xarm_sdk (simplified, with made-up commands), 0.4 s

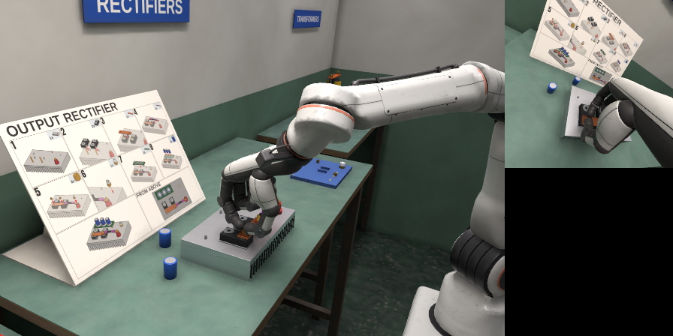R 488 323 72, 1 1 -100, 96 -30 1, 0, tips 24 53 155, 26 78 157, 9 64 89, -15 61 80, -31 59 72. Base. Camera 155 951 476, 43 -83 -36, -87 -48 6
arm.set_servo_cartesian([487.9, 323.0, 72.3, 179.6, -0.6, 72.8])
arm.set_gripper_position(0)
arm.move_thumb(23.8, 53.2, 154.6)
arm.move_index(26.5, 78.4, 156.9)
arm.move_middle(9.4, 63.9, 89.3)
arm.move_ring(-14.6, 61.0, 79.5)
arm.move_little(-31.0, 59.1, 71.9)
base.move(0.0, 0.0, 0.0)

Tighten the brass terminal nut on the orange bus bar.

arm.set_servo_cartesian([487.4, 324.1, 71.5, 179.8, -0.2, 36.7])
arm.move_thumb(25.1, 60.0, 151.1)
arm.move_index(27.6, 72.0, 153.2)
arm.move_middle(9.4, 63.4, 89.6)
arm.move_ring(-14.6, 60.8, 79.5)
arm.move_little(-30.2, 58.7, 72.2)
